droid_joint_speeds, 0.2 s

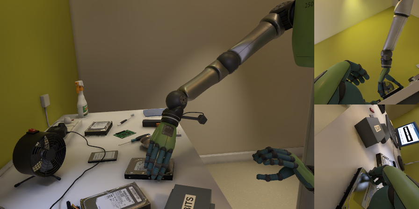R joints 56 -1 -63 30 66 -34 -56, 716 8 17, 32 -14 -94, 38 92 -1, 96, tips 14 -13 123, 21 103 124, 4 103 125, -13 96 122, -28 95 107. L joints 4 32 -58 72 44 67 -14, 443 130 29, 88 -43 -21, -19 8 -98, 50, tips 15 -14 124, 21 -79 125, 4 -79 125, -12 -80 122, -27 -82 109. Camera 878 607 373, -25 -94 -24, -96 27 -4

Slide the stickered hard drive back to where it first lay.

[0.00, 0.00, 0.00, 0.00, 0.00, 0.00, 0.00, 0.00, -0.003, -0.007, -0.004, 0.000, 0.006, -0.001, 0.000, 0.008, 0.000, 0.000, 0.011, 0.000, -0.001, 0.007, -0.003, 0.00, 0.00, 0.00, 0.00, 0.00, 0.00, 0.00, 0.48, 0.000, 0.000, 0.000, 0.000, 0.000, 0.000, 0.000, 0.000, 0.000, 0.000, 0.000, 0.000, 0.000, 0.000, 0.000]
